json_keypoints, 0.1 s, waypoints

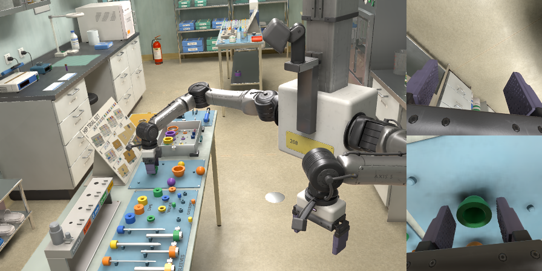R 418 -580 36, 0 0 -100, -70 -71 0, 60. L 525 358 264, 0 0 -100, 0 -100 0, 94. Base. Camera 1147 779 864, -55 -73 -42, -77 63 -8
{"right": {"points": [418.5, -580.1, 156.2, 446.2, -551.9, 36.1, 390.4, -608.6, 36.3]}, "left": {"points": [524.9, 358.4, 383.8, 524.9, 301.3, 263.8, 524.9, 415.3, 263.8]}, "base": [0.0, 0.0, 0.000]}

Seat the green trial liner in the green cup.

{"right": {"points": [418.3, -580.0, 156.7, 437.7, -561.0, 36.6, 399.3, -599.7, 36.7]}, "base": [0.0, 0.0, 0.001]}
